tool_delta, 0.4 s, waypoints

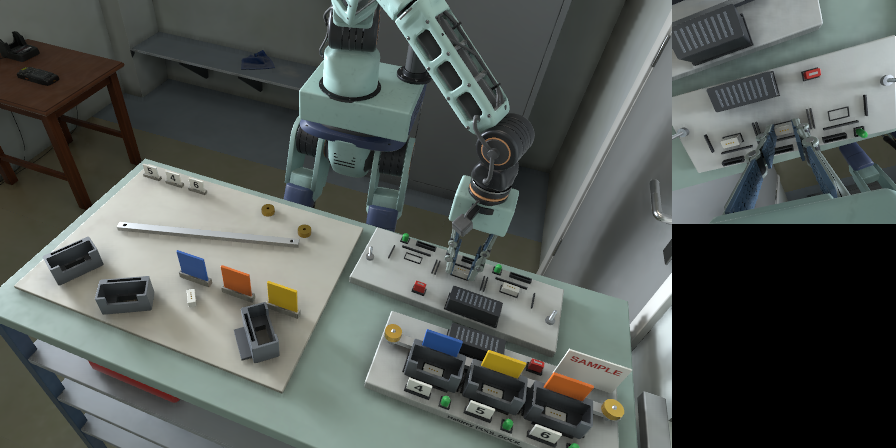R 270 688 606, 0 100 0, -92 0 40, 29. Base. Camera 1616, 3 70 72, 100 -5 0

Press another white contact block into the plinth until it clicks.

R500500513500500500471 B500500500
